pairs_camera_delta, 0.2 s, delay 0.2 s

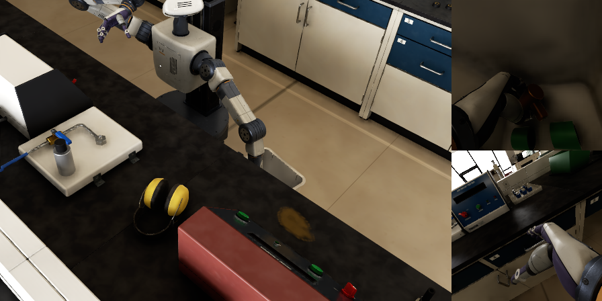R -474 -486 2012, 15 96 -23, -98 12 -15, 96, tips 15 -12 123, 21 106 124, 4 106 125, -13 107 122, -28 104 102. L 197 273 2457, 0 74 68, -40 62 -68, 33, tips 11 -21 124, 22 -68 125, 4 -71 126, -14 -68 122, -28 -88 110. Camera 1939, 6 -72 -70

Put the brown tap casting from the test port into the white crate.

R: position x=+1 y=+0 z=+0 rotation rx=-0.1 ry=+0.0 rz=+0.0 | L: position x=-2 y=+13 z=+12 rotation rx=-0.1 ry=+0.0 rz=+0.0 grip=-15 thumb thumb_x=+0 thumb_y=-16 thumb_z=-3 index index_x=-1 index_y=+8 index_z=-2 middle middle_x=+0 middle_y=+5 middle_z=-1 ring ring_x=+0 ring_y=+2 ring_z=+0 little little_x=+0 little_y=-1 little_z=+0
